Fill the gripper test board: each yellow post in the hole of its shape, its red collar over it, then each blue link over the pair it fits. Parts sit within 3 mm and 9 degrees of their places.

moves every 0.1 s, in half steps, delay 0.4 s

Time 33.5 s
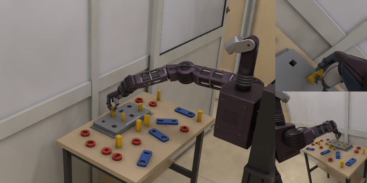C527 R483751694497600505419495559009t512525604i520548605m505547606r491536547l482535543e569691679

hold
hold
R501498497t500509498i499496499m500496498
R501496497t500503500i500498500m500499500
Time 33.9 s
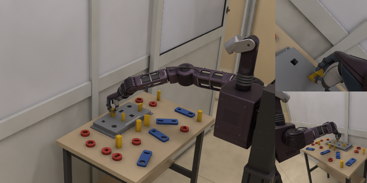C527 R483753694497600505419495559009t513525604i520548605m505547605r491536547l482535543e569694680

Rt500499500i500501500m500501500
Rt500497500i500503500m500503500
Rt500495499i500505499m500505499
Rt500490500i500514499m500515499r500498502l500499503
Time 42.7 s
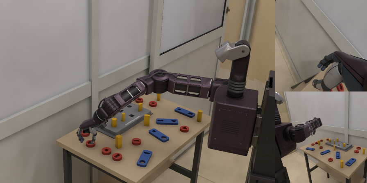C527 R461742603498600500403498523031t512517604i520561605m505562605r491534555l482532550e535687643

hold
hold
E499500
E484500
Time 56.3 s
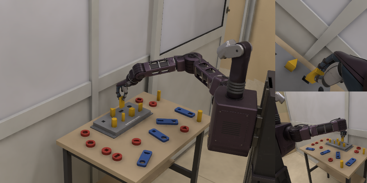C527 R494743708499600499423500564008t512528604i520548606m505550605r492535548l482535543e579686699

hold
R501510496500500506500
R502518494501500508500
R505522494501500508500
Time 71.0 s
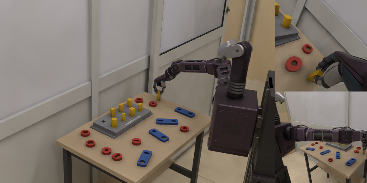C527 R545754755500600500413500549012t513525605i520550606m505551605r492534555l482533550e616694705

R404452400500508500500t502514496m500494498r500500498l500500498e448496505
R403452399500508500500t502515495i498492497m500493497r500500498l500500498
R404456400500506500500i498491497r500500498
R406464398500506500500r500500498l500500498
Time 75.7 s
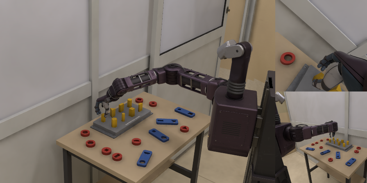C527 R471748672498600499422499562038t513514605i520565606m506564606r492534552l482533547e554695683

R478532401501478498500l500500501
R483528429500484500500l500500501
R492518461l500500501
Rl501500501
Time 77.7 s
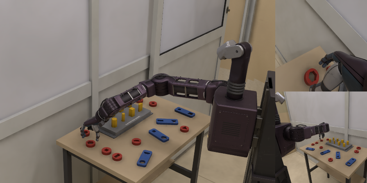C527 R461758637500600500408500539056t513505605i520574606m506573605r492534555l482533550e540700663

Rt500504500i500497500m500495500
R501502498t500504500i500497500m500495500l500501500
Rt500504500i500496500m500495500
Rt500499500i500496500m499500500
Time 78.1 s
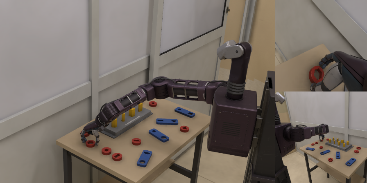C527 R462764636501600500408501538049t513509605i520572606m506569605r492534555l482532550e540703662

Ri500495500m500501500
R504486501i500494500
R509462508i500494500
R522438527502502501500t500505499i500498499m500497499e517460541
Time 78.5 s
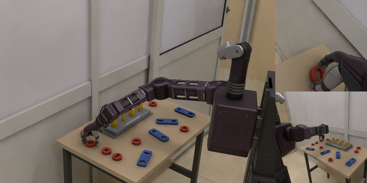C527 R461764636501600500408500538042t513512605i520567606m506565606r492534555l482533550e540704662

R543426557500504500500t501512499i499497499m500494499r500500498l501500498e539452571
R560424580500504500500t501518497i499494498m500492498e557452590
R573426596498504499500t501516498i499492499r500500497l501500498e573456599
R574436597501506498500t501516497i499490498m500492498l500500498e575460590
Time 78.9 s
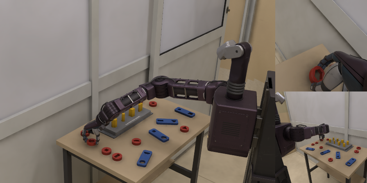C527 R462761637501600500408500538042t513509605i520562606m505566606r492534555l482533550e540703663

R576452599500506497500r500500498e582470580
R569474588r500500498l500500498
R557496571500504497500
R537508546t501516498i499491499r500500498l501501498
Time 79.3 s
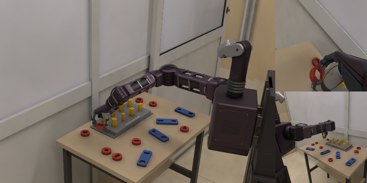C527 R473747652500600500409500541038t513512604i520563605m506563605r492534553l483533548e549694678

R518508521t501511499i499494499m500495499r500500498
R506502505r500501498l500500498
Rl500500498
Rr500501499
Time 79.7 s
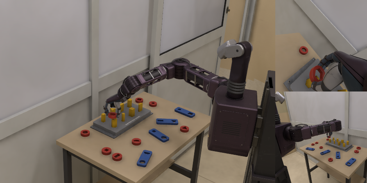C527 R485743667501600500410501544038t513512604i520563605m506563605r492533551l482533546e563690691

hold
R498506499506502500500
R498514499510502498500r499501499l500501500
R498520496
R500516497
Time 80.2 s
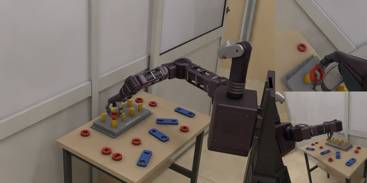C527 R487744669501600500410501544039t513512604i520563605m506563605r492534548l482534543e566691693

R501514498
R501514498
R501522498
R500530497
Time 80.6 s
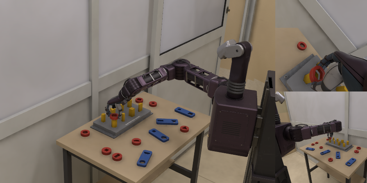C527 R486747669503600505411500545039t513512604i520563605m506563605r491535547l482535543e564692692

R501536498
R503536497
R503532497
R503526497
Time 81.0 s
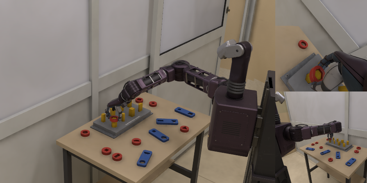C527 R486750669502600505410500545039t513512604i520563605m506563605r491535547l482535543e564693691

R501514498
hold
hold
hold
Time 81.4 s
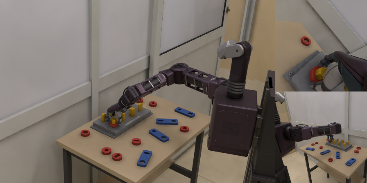C527 R486757669503600504411500545039t513512604i520563605m506563605r491535547l482535543e564697691

Rt501506500i500497500m500497500
R501498498t500501500i500500501m500499500e496490499
Rt500498500i500502500m500502500e496490499
R500498497t500496500i500504500m500504500
R500496497t500494500i500508499m500509500r500500501l500500501
R501488498t500496500m500507500r500499504l500499503
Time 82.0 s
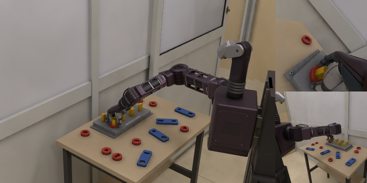C527 R486758669502600505411500545040t513511605i520563606m506563605r491535547l482535543e563698691

R501464496t500499500r500499503l500499502
R500442484500498500500t500499500i500503500m500503500r500499505l500499504
R495448442499488502500
R489474397497476500500r500500504
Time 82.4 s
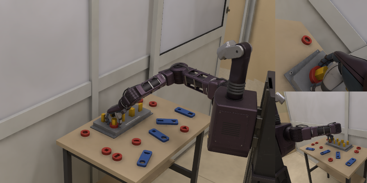C527 R486758669502600505411500545051t513506605i520569605m506570606r491535548l482535544e563696690

R485504362496468502500r500500502l500500501
R483518352496466502500l501500501e444514448
R486526352496466502500r500500501e441516443
R485526362496468502500e445516438
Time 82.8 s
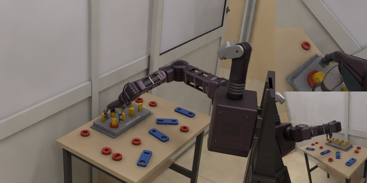C527 R486750664502600504409500541056t512505605i520573605m506574605r491534553l481533548e563693690

R490532387496474502500l500500501e459520450
R492524416496480502500e471516461
R498520453e486516480
Rl500499501
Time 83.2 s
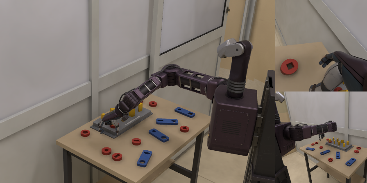C527 R482754634501600502402500518056t512505605i520573605m506574605r491534555l482533549e550696678

R501500496
hold
hold
R503512497500498500500
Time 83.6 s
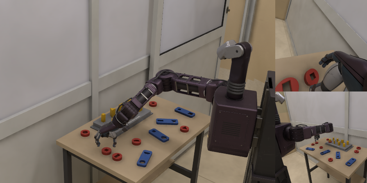C527 R480757623500600500400500509056t512505605i520573605m506574605r491534556l482533550e546699673

R503524497i500499500
R504532498500498500500t500506500i500497500m500497499r500500499l501500499
R501530498t500504500i500495500m500495500r501500500
R501524498t500504500i500495500m500495500r501500500
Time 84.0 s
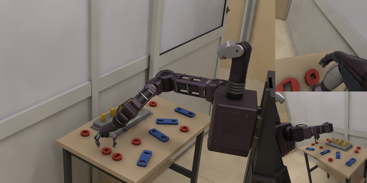C527 R480757623500600500400500509056t512505605i520573605m506574605r491534556l482532551e546699673

R501516498t500504500i500495500m500495500r500500501
Rt500504500i500495500m500495500r499500500
Rt500504500i500495500m500495500
Rt500504500i500495500m500495500
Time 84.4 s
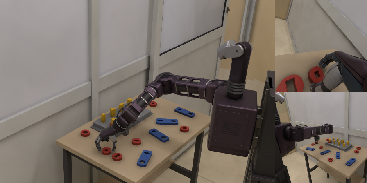C527 R481763623500600500400500508049t513508605i520570605m506570605r492534555l482532550e546702673

Rt500499500i500501500m500498500
Rt500506499i499498499
R500486503t501512498i499495499m500496498r500500498l500501498
R498462511t501517497i499493499m500494498l500500498
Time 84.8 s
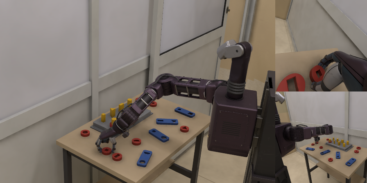C527 R481765623500600500400500508041t513511605i520565605m506565605r491534556l482532550e546704672

R493442539t501515498i499493499m499493498r500500497l501500498
R488436577t501515498i499491499m499492498l501500498e528456544
R484438612500502500500r500500498e542454555
R481442627500504500500r500500498l500500498e549458556
R481444630e547466549
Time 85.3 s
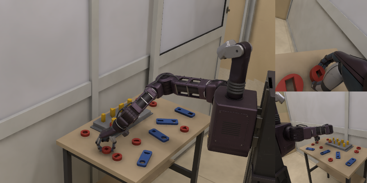C527 R481762624500600500400500508039t513513604i520564605m506564605r491534554l482533548e546702673

R480444632500504500500r500500498l500500498
R480454632
R480470632500504500500r500501498l500501498
R483492613
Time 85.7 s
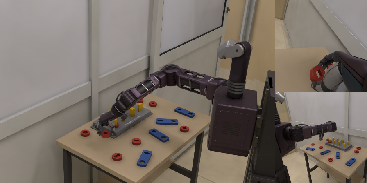C527 R478751642500600500400500509038t513513604i520564605m505563605r492534552l483533546e553694682

R486506592
R492512557t500515498m501493499r500501499l500501499
R497506527502502501500
hold
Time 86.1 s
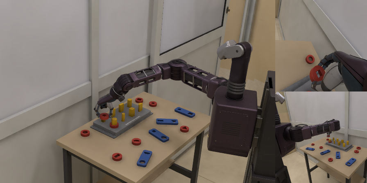C527 R474743666500600499401500511038t513513604i520564605m505563605r492534549l482533544e560691689

R501498498
Rt501516497r500501499
R500500497
R501508496
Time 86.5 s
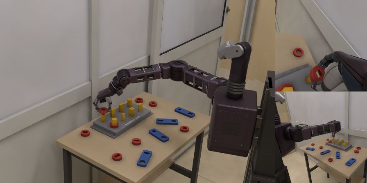C527 R472744680500600499401500512038t512513605i520563605m505563605r492535548l482535543e561693689

R501514496500502500500
R501516496
R501514498
R501514498e498498499
